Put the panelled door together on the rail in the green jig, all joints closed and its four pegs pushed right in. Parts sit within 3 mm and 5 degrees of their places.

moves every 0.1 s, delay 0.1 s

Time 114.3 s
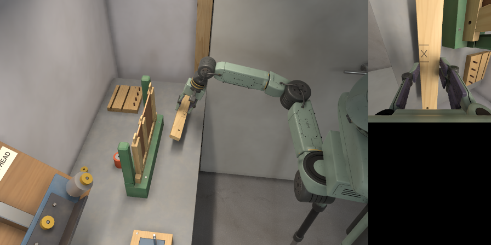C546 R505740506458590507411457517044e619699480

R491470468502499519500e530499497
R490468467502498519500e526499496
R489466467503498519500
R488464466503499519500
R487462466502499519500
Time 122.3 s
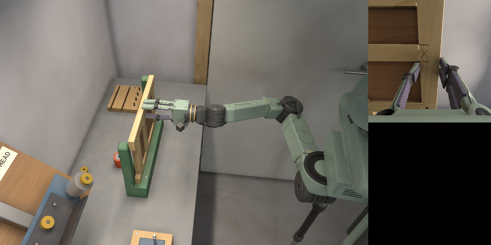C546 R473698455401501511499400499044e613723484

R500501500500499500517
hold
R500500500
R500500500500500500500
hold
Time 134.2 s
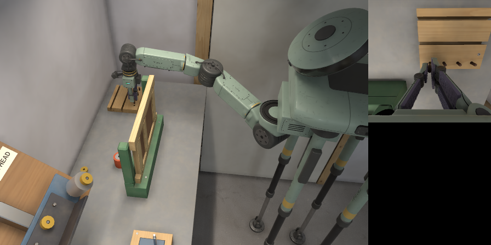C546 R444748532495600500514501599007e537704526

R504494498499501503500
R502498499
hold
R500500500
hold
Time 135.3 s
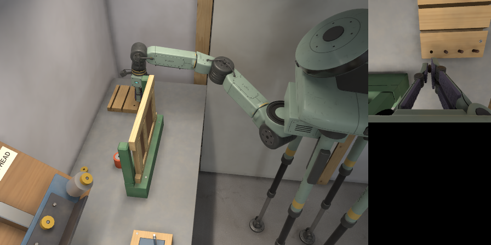C546 R458746530491600499515502599007e555703526

B454495500
B466496500
B482498500
hold
hold
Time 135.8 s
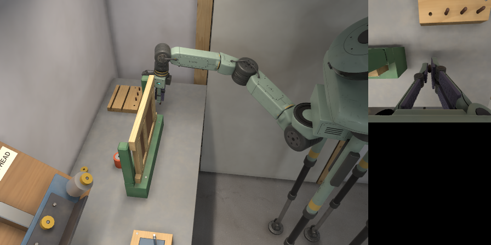C546 R477746528490599499515502599007e571704524

hold
hold
hold
hold
hold
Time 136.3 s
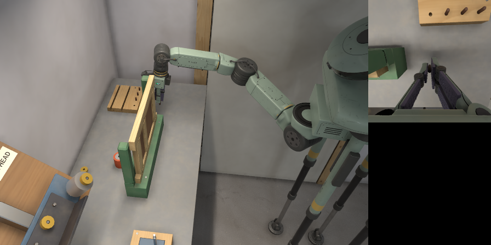C546 R476746528490600499515502599007e570704524

hold
R502496497500501503500
R505492493499503506500
R509485487499505510500
R511481481498506513500
R512479474497506516500
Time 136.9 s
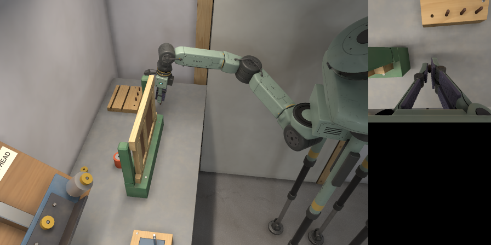C546 R478742524479598500520505598007e581702530

R512478469496507517500
R512478463496507517500
R510478460495507517500
R508479457495507517500
R508479456495507517500
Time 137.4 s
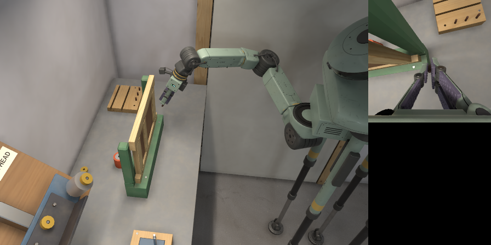C546 R484730505449586499529519594007e598700537

R507480454495507517500
R505480453495506517500e506496500
R504480451495506517500e499495498
R504481451495506517500e494493496
R503482449495506517500
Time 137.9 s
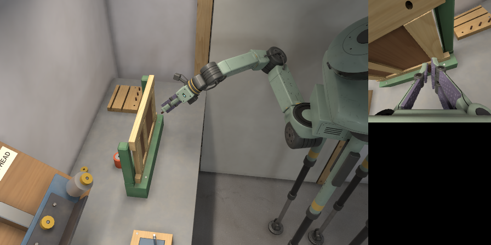C546 R488719480425566500532536588007e601696536

R501482449495506517500
R500482450494506517500
R500482449494506518500e456506485
R498482448494506518500e447507479
R496483450494505517500
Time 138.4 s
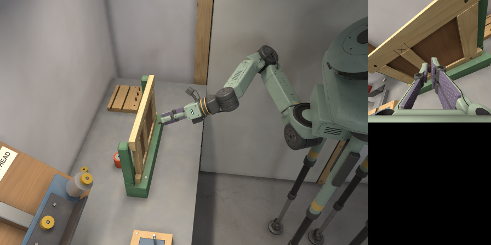C546 R488710454409541504527552581007e588694531

R494482449495505518500
R492483452495504518500
R489485457495503517500e460491459
R488487466495503514500e469493464
R490491478497502510500
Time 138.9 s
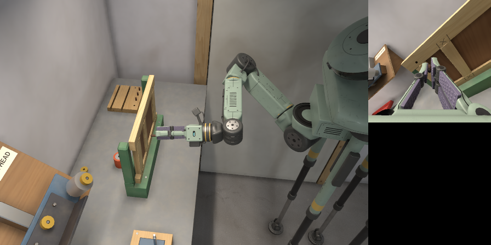C546 R484701428401511509514567573007e562690511

R493495489498501506500
R496498496499500503500
R498499498
R499499498500500501500
R499500499
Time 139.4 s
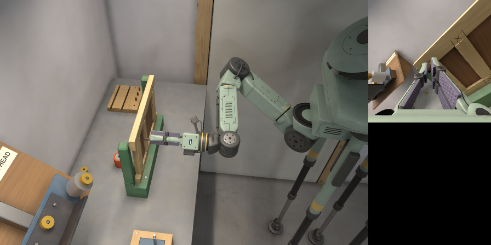C546 R481698422401501511508571570007e556690504

hold
hold
R500500500
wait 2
R495499502500499500500
R490499503
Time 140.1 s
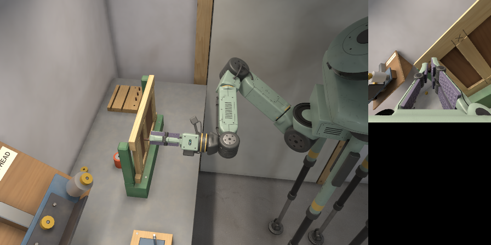C546 R481698422401500511508571570007e555690504

R489500503500499499500
R492500502
R494500501
R494501500
R495501499
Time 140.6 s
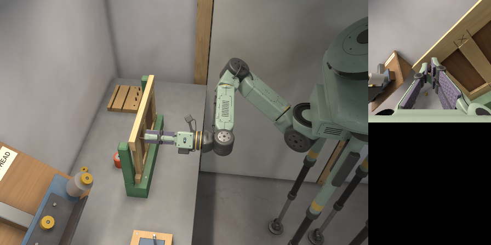C546 R476698423401501510508571570007e556691505

R496501499
hold
R498501500
hold
hold
R494500501e501497499
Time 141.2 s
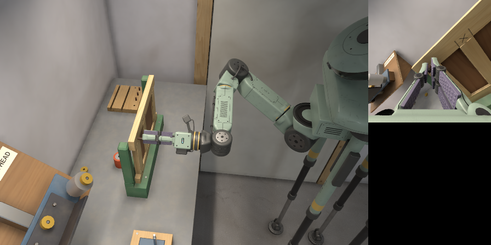C546 R475698423401501510508571570007e555692504

R490500501
R488501500
R488501500
R490501500
hold
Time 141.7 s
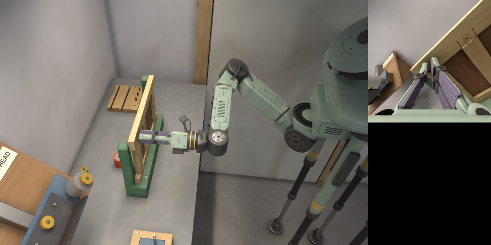C546 R471698423401501510508571570007e555692504

R495500501
hold
hold
R495501500
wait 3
R498501499
R500501499500500500510
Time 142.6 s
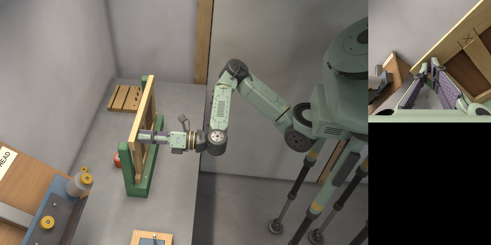C546 R471698423401501510508571570007e555692504

hold
hold
hold
R501500500
R505500500
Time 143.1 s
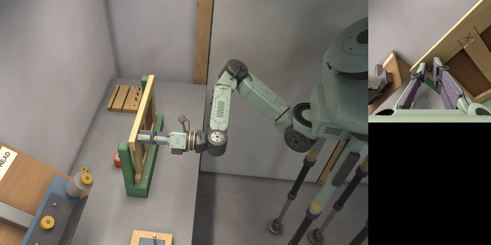C546 R471698423401501510508571570017e554692504

R511500499500500500503
R517499499e504494501
R518499498500501501500
R515499498
R509500499
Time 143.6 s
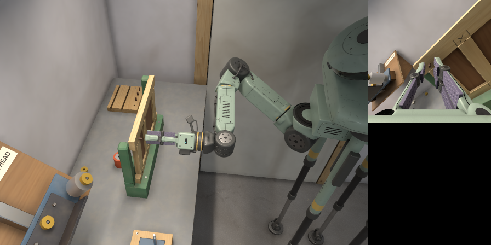C546 R479698422401500511508571570020e556690504

R505500500
R502500500
hold
hold
hold
R504503504500500497500
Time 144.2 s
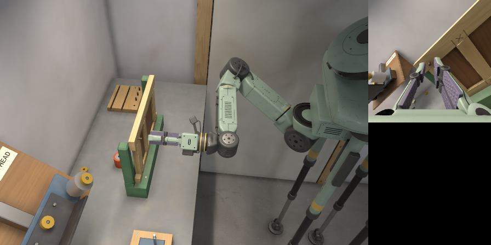C546 R480698422401500511508571570020e556690504

R508507509501499493500
R510511519502499489500
R510516528502499485500e524503528
R508518536502498483500e531506534
R507519541503497482500e536508536
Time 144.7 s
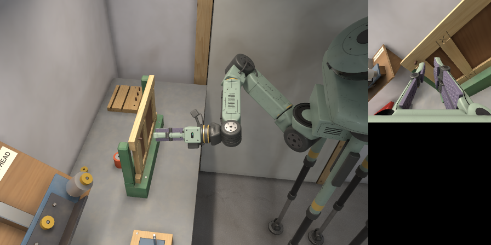C546 R484704431402518509519566572020e562691512

R505520545503497481500
R504520546503497481500
R502519546502496481500
R502520549503496481500
R501520550503496481500
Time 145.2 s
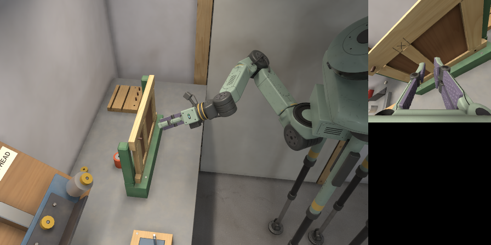C546 R487715459415553505537551578020e585699531

R501520549503496481500
R500519549502496482500
R500519550503496482500
R499520552503495481500
R499520552503495481500
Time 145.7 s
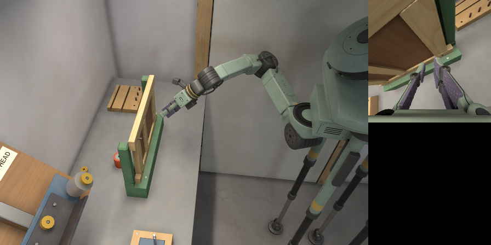C546 R487726486438579502544533583020e594703536

R499520552503495482500
R499520551503495482500
R498520551502495482500
R497520551502494482500
R497519548502494483500
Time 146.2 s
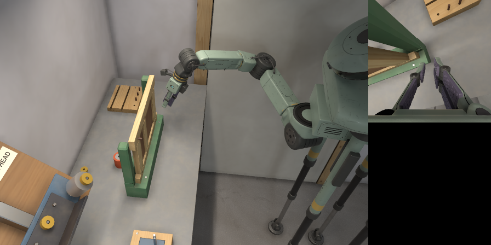C546 R486736511465594500544517588020e592704536

R498516542502496486500
R498512530502497490500
R498507519502498493500
R499503508
R500501502
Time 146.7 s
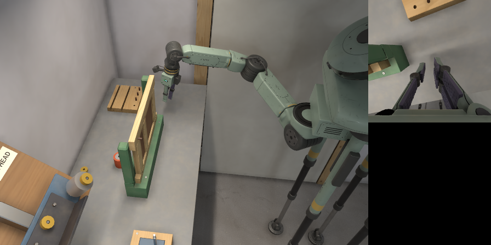C546 R485743528485599500541506591020e582704532

hold
hold
hold
hold
B504500500
B515502500
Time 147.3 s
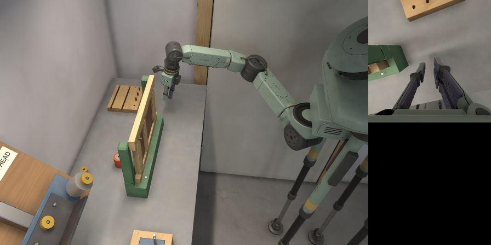C546 R485743528485599500541506591020e581704532

B530503500
B544505500
B552506500
B556506500
B554505500
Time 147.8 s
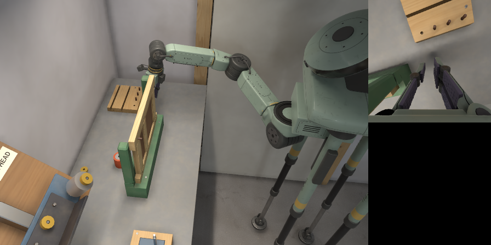C546 R465743530485599500541506591020e565704534

B547505500
B535504500
B520502500
hold
hold
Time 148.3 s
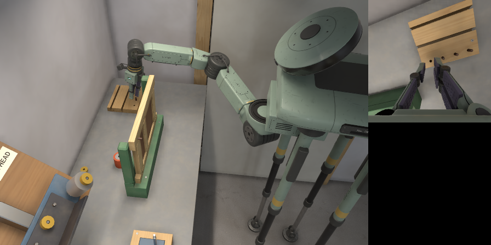C546 R445743533485599500541506591020e542704536

hold
hold
hold
hold
R500502506500499498500
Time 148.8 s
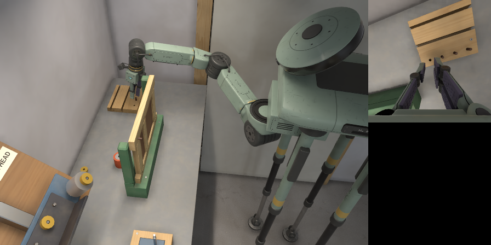C546 R446743533485599500541506591020e543704536

R499506513500499495500
R498510520500498492500
R498511523500497491500
R498509518500497493500
R498506510501499496500
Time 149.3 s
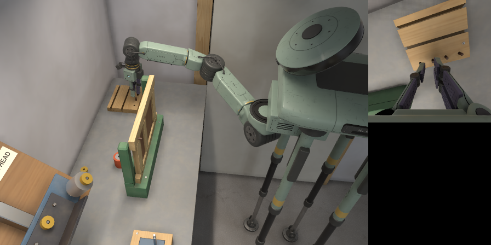C546 R445747542497600499538502593020e536705533

R499503504501500498500
R500501502
R500501501
hold
hold
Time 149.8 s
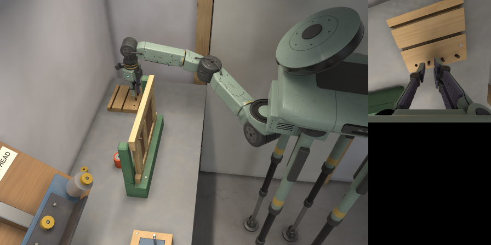C546 R445748544499600500537500593020e533706531

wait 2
R499505500500499499500
R498511499
R498515499
R499515500
R500513500
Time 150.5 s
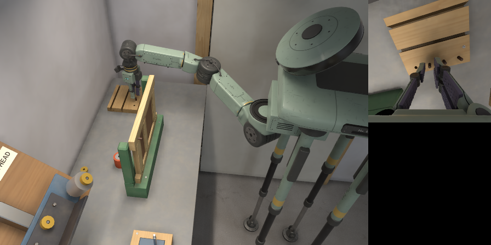C546 R444752543500600500536500593020e532707531

R500510500
R500505500
hold
R500500500
R500500500500500500480
hold
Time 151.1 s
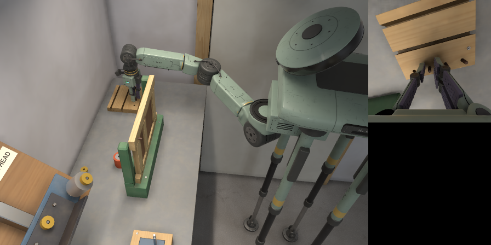C546 R444756543500600500537500593020e533709532

hold
hold
hold
hold
hold
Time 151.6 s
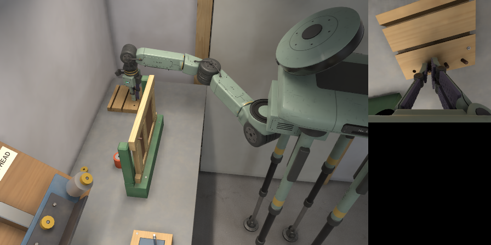C546 R444756543500600500537500593007e533709532

hold
hold
hold
R500492500
R500485500
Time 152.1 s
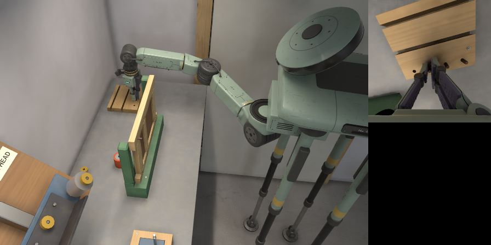C546 R444756543500600500537500593007e532709531

R501484500500500501500
R502489500500500502500
R505491499500500506500
R508491498500500509500
R513488498501500513500
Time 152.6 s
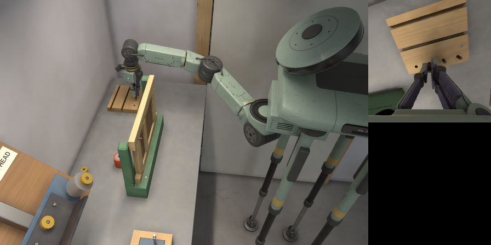C546 R446749543494600501536501593007e539706535

R517485497501500516500
R520482496501500518500
R523480497500500518500
R525477497500500518500
R528475498501500518500
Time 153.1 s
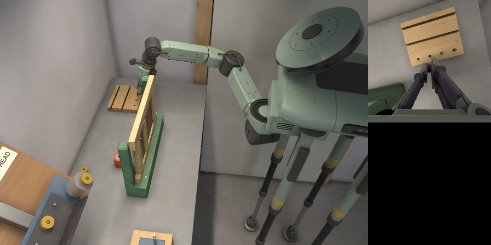C546 R456740541464593503535510593007e568708545

R531472498501500518500
R533469499501500518500e555518504
R534466501501500518500
R535465502501500518500
R533465502502500518500
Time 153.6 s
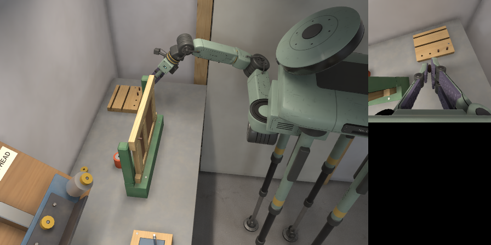C546 R471725540437578506531518593007e592714547

R530465502502500518500
R523470502501499517500
R518473502502500518500
R512478502502500517500
R507484501502500514500
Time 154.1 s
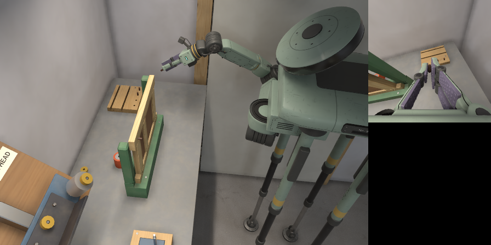C546 R486708541415553509524523594007e612727543

R503490501501500510500
R501494500500500507500
hold
hold
R500500500
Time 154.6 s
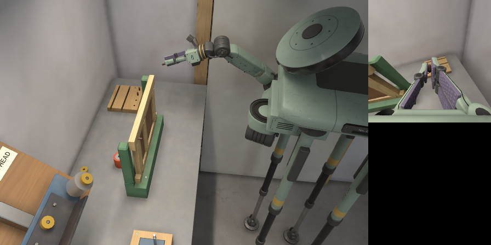C546 R488703541408537509520526595007e616736541

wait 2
B498504500
B496510500
R500499499501500500500 B494517500
B493524500
B491530500
